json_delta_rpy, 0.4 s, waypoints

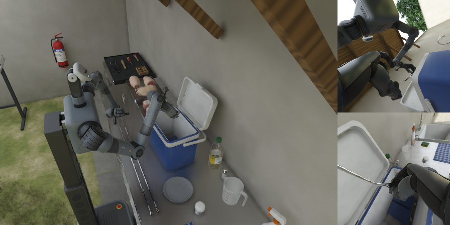R 635 -8 402, 58 42 -69, 27 -91 -32, 0, tips 17 40 122, 24 53 124, 6 51 124, -12 46 120. L 357 302 247, 85 -49 17, 48 61 -63, 27, tips 17 -16 108, 27 -76 109, 6 -44 75, -13 -40 67. Camera 101 -1167 1363, 30 74 -60, 93 -37 1

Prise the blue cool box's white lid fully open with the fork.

{"right": {"position": {"x": -13.9, "y": -63.4, "z": -11.1}, "rotation": {"roll": -7.5, "pitch": -3.4, "yaw": 1.1}, "thumb": {"thumb_x": 5.7, "thumb_y": 32.3, "thumb_z": -17.1}, "index": {"index_x": -2.0, "index_y": -21.8, "index_z": -11.9}, "middle": {"middle_x": 0.0, "middle_y": -16.5, "middle_z": -10.8}, "ring": {"ring_x": -0.1, "ring_y": -2.5, "ring_z": -1.3}}, "left": {"position": {"x": 0.2, "y": -0.1, "z": -0.1}, "thumb": {"thumb_x": 0.1, "thumb_y": 0.0, "thumb_z": 0.0}, "index": {"index_x": -0.1, "index_y": -0.7, "index_z": 0.1}, "middle": {"middle_x": 0.0, "middle_y": 0.0, "middle_z": 0.1}, "ring": {"ring_x": 0.0, "ring_y": 0.0, "ring_z": 0.1}}}
